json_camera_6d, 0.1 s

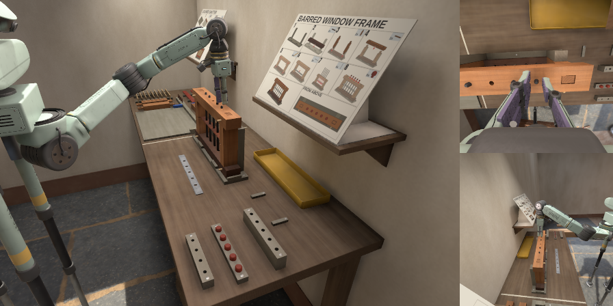R -26 -208 1056, 7 87 49, 33 45 -83, 22. Base. Camera 622, 0 -88 -48
{"arm": {"position": [-0.026, -0.208, 1.056], "rotation": [0.942, -0.219, 0.254, 0.328, 0.448, -0.831], "gripper": 0.022}, "base": [0.000, 0.000, 0.000]}

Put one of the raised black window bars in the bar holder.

{"arm": {"position": [-0.026, -0.202, 1.060], "rotation": [0.943, -0.204, 0.263, 0.328, 0.448, -0.832], "gripper": 0.022}, "base": [0.000, 0.000, 0.000]}
